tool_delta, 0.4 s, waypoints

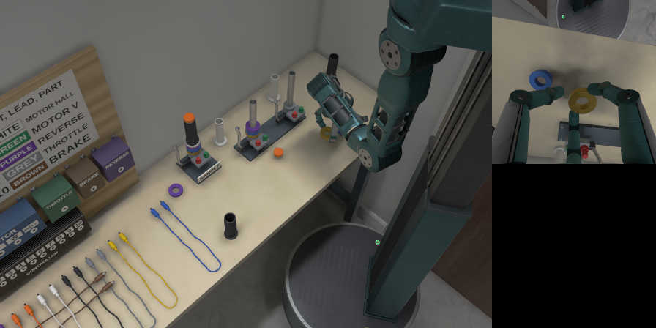R 271 1272 1020, 0 100 0, -92 0 -38, 45, tips 0 -26 150, 29 17 151, -29 17 151. Base. Camera 1338, -1 82 57, 100 1 0

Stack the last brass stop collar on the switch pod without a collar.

R457520432500499446485t500501500i488493496m512494496 B500500500
